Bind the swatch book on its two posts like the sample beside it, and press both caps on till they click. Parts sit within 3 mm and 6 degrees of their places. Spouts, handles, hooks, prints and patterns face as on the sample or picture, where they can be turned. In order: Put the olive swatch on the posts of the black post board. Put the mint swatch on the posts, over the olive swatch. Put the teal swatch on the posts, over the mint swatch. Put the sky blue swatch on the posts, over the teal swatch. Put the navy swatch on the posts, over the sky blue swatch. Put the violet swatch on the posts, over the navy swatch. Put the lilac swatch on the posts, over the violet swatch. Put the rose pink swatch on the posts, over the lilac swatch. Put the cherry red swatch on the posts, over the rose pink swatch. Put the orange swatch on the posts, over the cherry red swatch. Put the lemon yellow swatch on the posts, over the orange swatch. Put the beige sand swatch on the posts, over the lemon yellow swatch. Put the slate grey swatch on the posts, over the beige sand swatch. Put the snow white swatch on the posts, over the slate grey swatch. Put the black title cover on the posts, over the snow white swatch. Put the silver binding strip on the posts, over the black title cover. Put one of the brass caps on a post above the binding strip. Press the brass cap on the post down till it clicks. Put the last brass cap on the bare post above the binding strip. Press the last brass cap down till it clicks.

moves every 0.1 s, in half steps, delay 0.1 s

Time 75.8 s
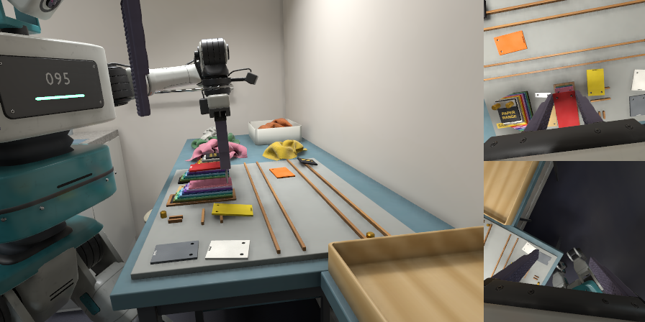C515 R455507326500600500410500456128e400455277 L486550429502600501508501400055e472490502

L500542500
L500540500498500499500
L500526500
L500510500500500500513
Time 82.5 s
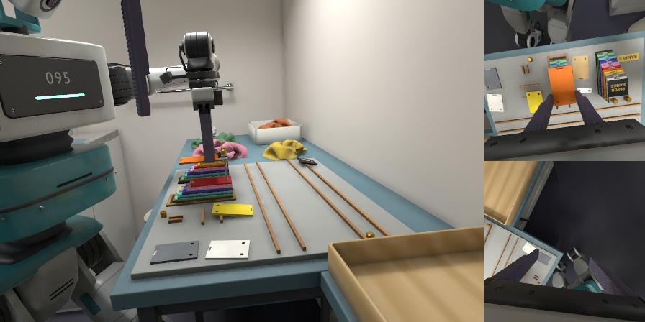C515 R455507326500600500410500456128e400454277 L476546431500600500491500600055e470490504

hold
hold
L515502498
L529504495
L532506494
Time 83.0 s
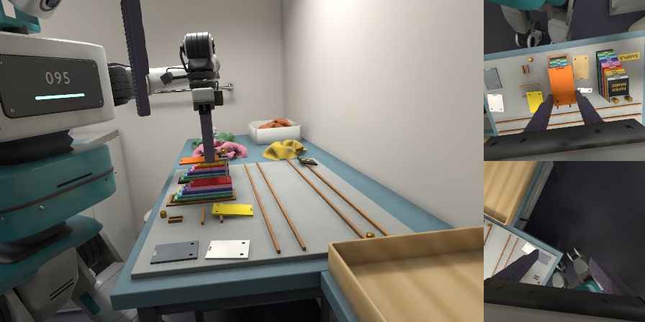C515 R455507326500600500410500456128e400454277 L477546430500600500491500600055e470490504

L532506494
L519506496
L506508499
L500514500
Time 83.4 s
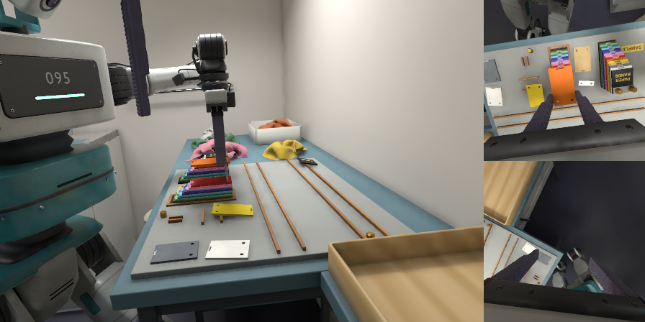C515 R455507326500600500410500456128e400454277 L484547429500600500491500600055e472490503

L500520500
L500526500
L500534500
L500538500
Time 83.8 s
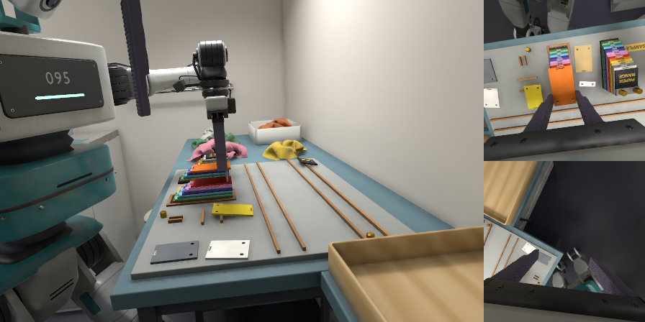C515 R455507326500600500410500456128e400454277 L484552429500600500491500600055e472492503

L500536500
L500522500
L500508500500500500513
L500504500
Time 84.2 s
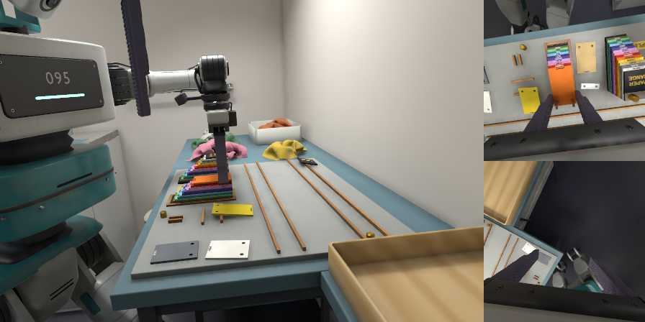C515 R455507326500600500410500456128e400454277 L484559429500600500491500600055e471495503

hold
hold
hold
hold
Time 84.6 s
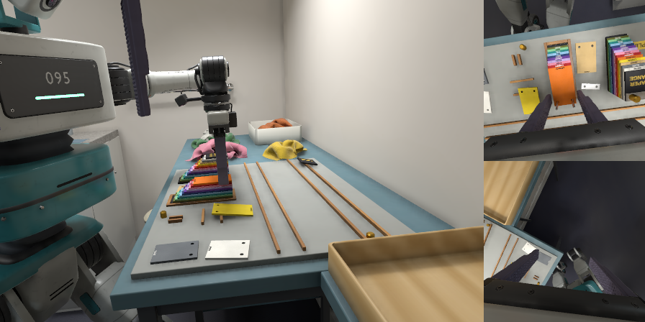C515 R455507326500600500410500456128e400454277 L484559429500600500491500600065e471495503

hold
hold
L500476500e499486502
L500450500e500478500
L499426497e503472495
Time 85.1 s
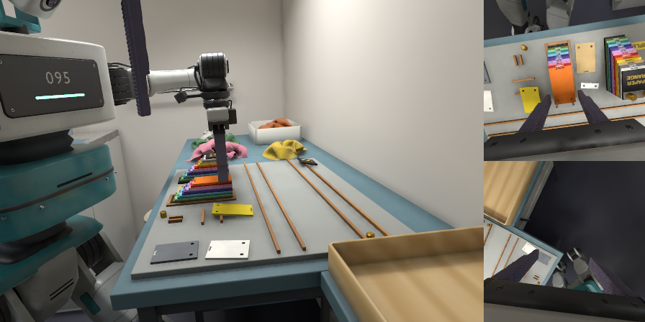C515 R455507326500600500410500456128e400454277 L484555429500600500491500600068e471494503

L499416490501500503500e511466483
L497446453500504507500
L495486414500508512500
L494510397499510513500
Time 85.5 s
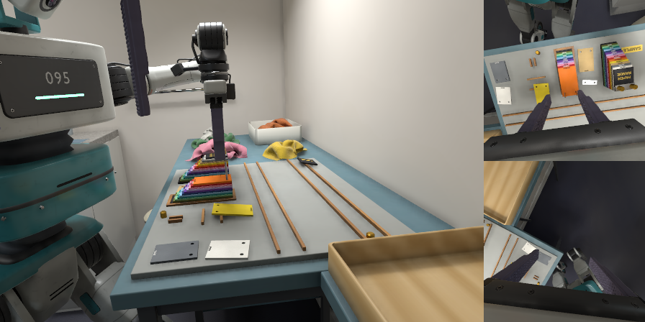C515 R455507326500600500410500456128e400454277 L483542422497600500493500600068e475487498

L492522400497508512500
L493548429496506510500
L497574463497504505500
L500572486e504526493
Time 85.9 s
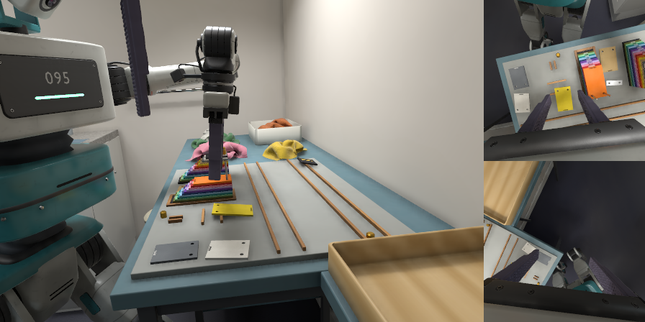C515 R455507326500600500410500456128e400454277 L482550404488599500499500600068e486489479

L500554496
L500528500
hold
hold
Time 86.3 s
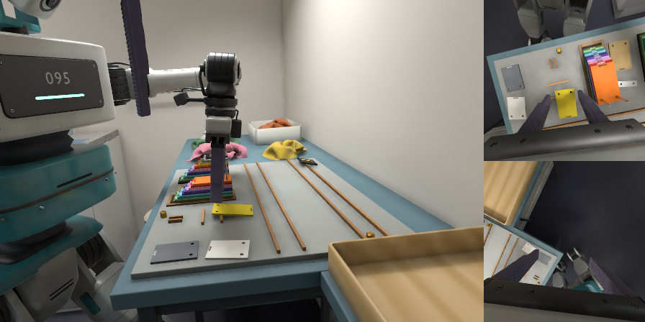C515 R455507326500600500410500456128e400454277 L482560403488599499499501600068e486494479

L500500500
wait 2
L497522501
L497544501502500501500
L498540499
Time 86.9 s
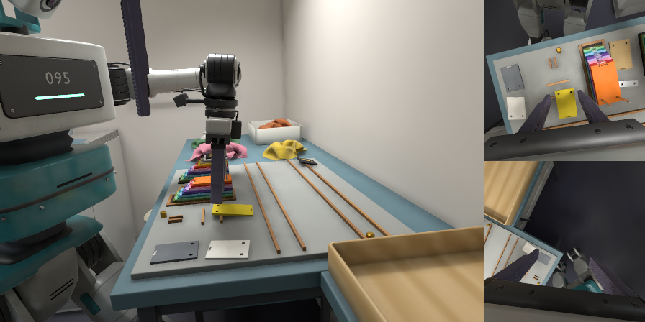C515 R455507326500600500410500456128e400454277 L482562403488599499499501600068e486495479

L500524500
L500512500
L500506500
L500504500
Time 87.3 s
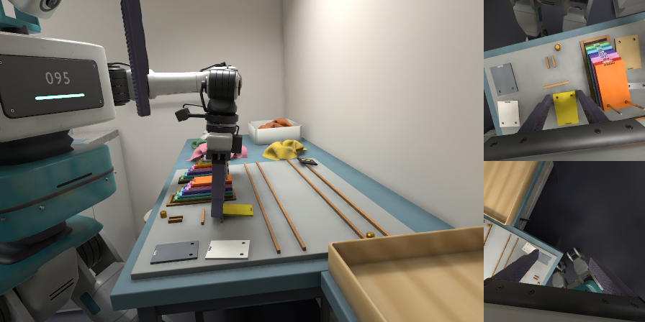C515 R455507326500600500410500456128e400454277 L481568403488599499499501600068e486498478

hold
hold
L500500500500500500478
hold
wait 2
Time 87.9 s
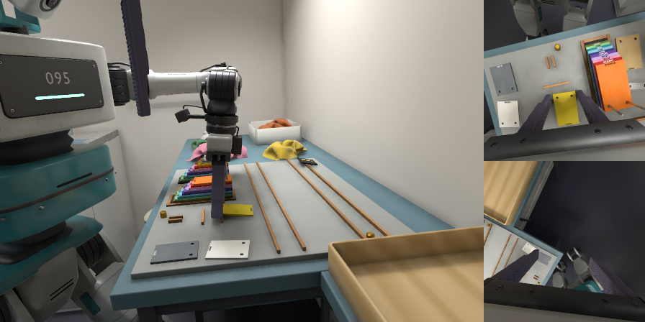C515 R455507326500600500410500456128e400454277 L481568403488599499499501600068e486498478

hold
hold
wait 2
L500472500500498500500
L501442503501492498500
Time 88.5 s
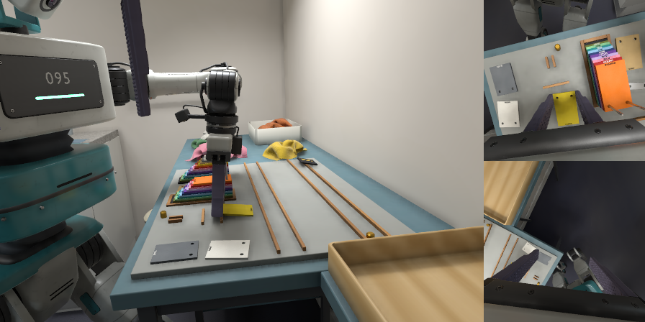C515 R455507326500600500410500456128e400454277 L481568403488599499499501600055e486498478

L501420510504468498500
L499412516507442500500
L501426522509426501500e489456517
L502450523510416499500e488464519
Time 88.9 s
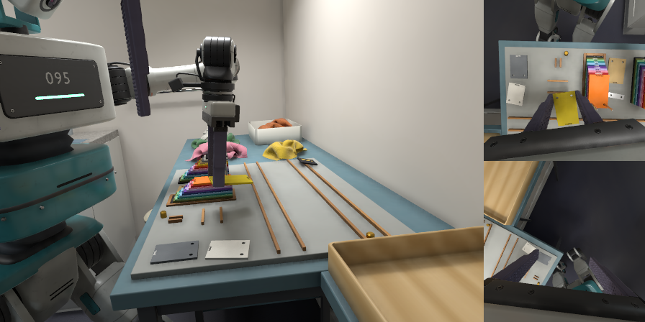C515 R455507326500600500410500456128e400454277 L481550405489599499468498595055e485491480

L501470524509412496500e487476520
L501482524509412496500e487482525
L501488524508412498500e487486525
L503492525508412498500e487490525
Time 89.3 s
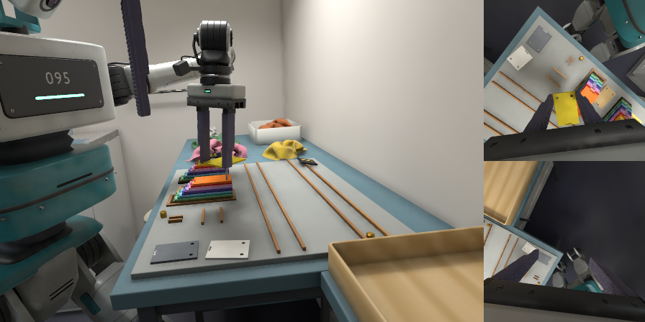C515 R455507326500600500410500456128e400454277 L482544410492600499420494560055e482484485

L501496524507412497500e485490524
L501498524507412497500
L501498524507412497500
L501498524505412496500
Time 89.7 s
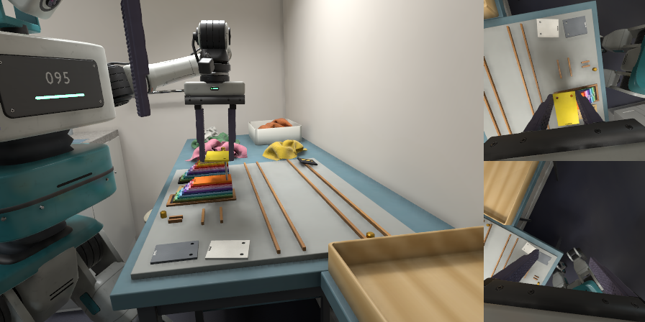C515 R455507326500600500410500456128e400454277 L482543416494600500401494488055e479482490

L501500524504412498500
L501500524504412498500
L503498525504412498500e482490522
L503498525504412498500
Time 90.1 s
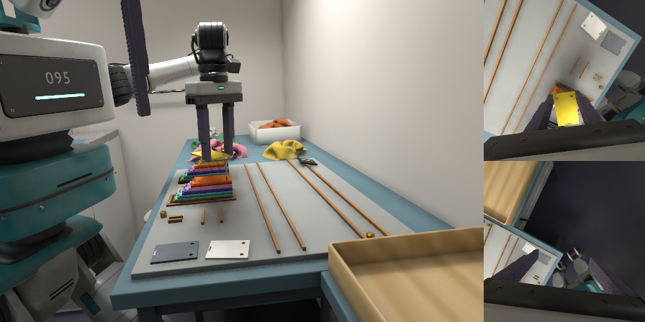C515 R455507326500600500410500456128e400454277 L482543422497600500431497428055e476482496

L501498524502410497500
L501500524502414497500
L502512520502428497500
L500524514501446498500
